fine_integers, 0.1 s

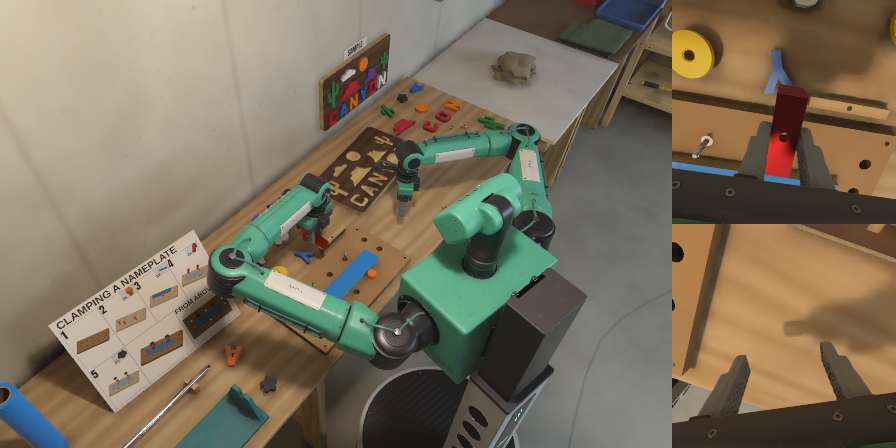R 497 -207 93, -1 3 -100, 72 -70 -3, 68. L 546 112 120, 2 0 -100, 23 -97 0, 25. Base. Camera -339 731 1397, 52 -41 -75, -62 -78 0
49673,-20732,9284,-28638,-12086,5,6846,54635,11162,12030,-31204,-3571,-320,2529,0,0,0

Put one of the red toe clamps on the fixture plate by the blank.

51623,-26987,9372,-29816,-9209,14,6582,49477,15574,12123,-31222,-3577,-183,0,1,-3,-2
